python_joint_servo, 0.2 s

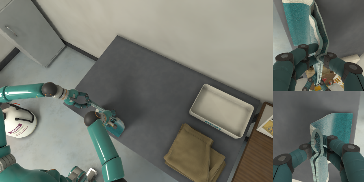R joints 141 55 -98 93 102 -76 -114, 580 -87 218, 31 -1 -95, -95 1 -31, 0, tips 0 -9 146, 12 4 147, -12 4 147. L joints 133 72 -94 99 -63 55 47, 576 94 225, 27 -47 -84, 95 1 30, 0, tips 0 7 146, 12 -7 148, -12 -5 147. Torso joints 395. Base. Camera 499 -410 1170, 28 29 -92, 53 -84 -10
right.servo_j([2.458, 0.955, -1.711, 1.619, 1.785, -1.329, -1.994])
right.gripper.move(0.000)
right.move_thumb(0.000, -0.009, 0.146)
right.move_index(0.012, 0.004, 0.147)
right.move_middle(-0.012, 0.004, 0.147)
left.servo_j([2.323, 1.250, -1.645, 1.727, -1.098, 0.953, 0.823])
left.gripper.move(0.000)
left.move_thumb(0.000, 0.007, 0.146)
left.move_index(0.012, -0.007, 0.148)
left.move_middle(-0.012, -0.005, 0.147)
torso.move(0.395)
base.move(0.000, 0.000, 0.000)

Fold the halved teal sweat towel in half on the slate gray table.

right.servo_j([2.469, 0.957, -1.687, 1.585, 1.843, -1.379, -2.029])
right.move_thumb(0.000, 0.022, 0.126)
right.move_index(0.012, -0.019, 0.133)
right.move_middle(-0.012, -0.022, 0.132)
left.servo_j([2.342, 1.247, -1.627, 1.703, -1.049, 1.015, 0.819])
left.move_thumb(0.000, -0.025, 0.125)
left.move_index(0.012, 0.019, 0.133)
left.move_middle(-0.012, 0.020, 0.132)
